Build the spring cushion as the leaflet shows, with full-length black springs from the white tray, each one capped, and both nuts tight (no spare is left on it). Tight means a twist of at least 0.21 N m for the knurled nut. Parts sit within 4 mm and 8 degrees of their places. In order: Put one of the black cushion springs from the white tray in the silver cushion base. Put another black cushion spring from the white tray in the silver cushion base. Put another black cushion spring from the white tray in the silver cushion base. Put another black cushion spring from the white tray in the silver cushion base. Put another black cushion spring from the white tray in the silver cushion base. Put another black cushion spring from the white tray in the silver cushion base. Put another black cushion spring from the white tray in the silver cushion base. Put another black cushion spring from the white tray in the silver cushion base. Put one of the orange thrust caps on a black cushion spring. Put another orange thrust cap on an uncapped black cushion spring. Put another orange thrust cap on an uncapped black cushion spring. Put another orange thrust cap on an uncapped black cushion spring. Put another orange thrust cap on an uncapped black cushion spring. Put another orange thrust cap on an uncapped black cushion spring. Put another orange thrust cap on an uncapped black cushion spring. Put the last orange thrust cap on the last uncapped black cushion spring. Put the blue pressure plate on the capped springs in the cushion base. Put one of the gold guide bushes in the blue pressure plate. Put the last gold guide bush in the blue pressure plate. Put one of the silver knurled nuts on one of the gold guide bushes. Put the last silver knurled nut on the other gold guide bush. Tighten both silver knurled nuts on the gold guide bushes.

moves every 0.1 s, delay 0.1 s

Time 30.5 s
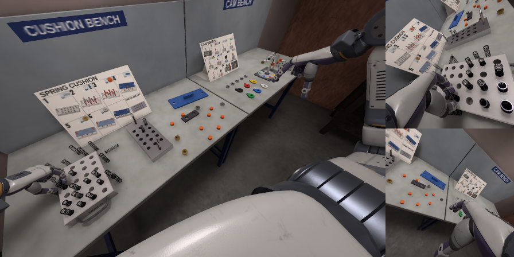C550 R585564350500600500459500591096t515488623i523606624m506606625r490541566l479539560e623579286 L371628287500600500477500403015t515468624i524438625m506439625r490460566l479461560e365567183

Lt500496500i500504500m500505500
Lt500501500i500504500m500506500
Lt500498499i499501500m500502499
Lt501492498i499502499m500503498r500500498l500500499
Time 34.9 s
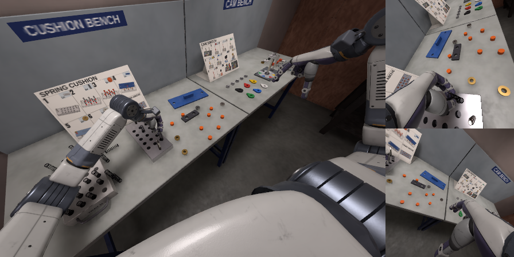C550 R585564350500600500459500591096t515488623i523606624m506606625r490541566l479539560e623579286 L456624349512598482476485404008t514465624i524441625m507444625r490457556l478458551e402598268

L497502503
L497503504
L497503505
L498503504
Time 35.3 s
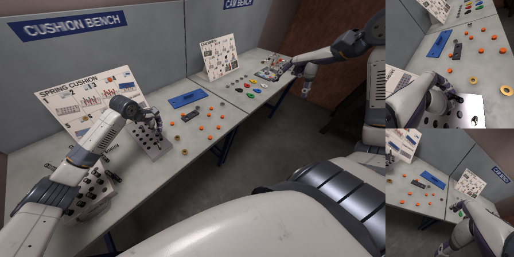C550 R585564350500600500459500591096t515488623i523606624m506606625r490541566l479539560e623579286 L455625351512598481476485404008t514465624i524441625m507444625r490457556l478458551e402598268

L498503504
L499503502501500501500
L500504500502500501500
L502505497503500502500
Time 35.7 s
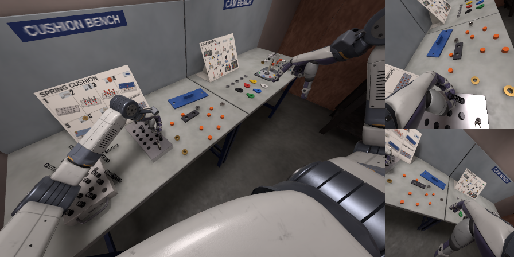C550 R585564350500600500459500591096t515488623i523606624m506606625r490541566l479539560e623579286 L454626352511598482476485404008t514465624i524441625m507444626r490457556l478458551e403598268

L502505496504500502500
L503504495505500503500t502488496m499505497
L503504495506500504500
L504505495506501505500
